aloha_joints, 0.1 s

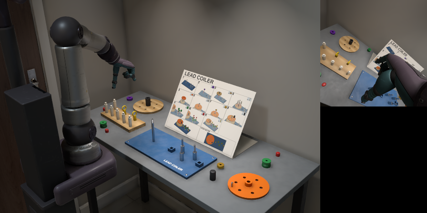R joints -27 3 12 111 -35 42 60, 438 225 1083, 0 0 -100, 100 0 0, 72, tips 15 -12 123, 16 105 124, 6 44 74, -10 40 67, -22 39 60. Torso joints 663. Base. Camera -504 -1078 1733, 59 67 -44, 73 -68 -5
[-0.475, 0.045, 0.202, 1.932, -0.611, 0.731, 1.046, 0.75, 0.015, -0.012, 0.123, 0.016, 0.105, 0.124, 0.006, 0.044, 0.074, -0.010, 0.040, 0.067, -0.022, 0.039, 0.060, 0.663, 0.000, 0.000, 0.000]

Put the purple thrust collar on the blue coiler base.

[-0.475, 0.045, 0.202, 1.931, -0.612, 0.732, 1.046, 0.75, 0.015, -0.012, 0.123, 0.016, 0.106, 0.124, 0.006, 0.044, 0.074, -0.010, 0.040, 0.066, -0.021, 0.039, 0.059, 0.663, -0.014, 0.053, 0.000]
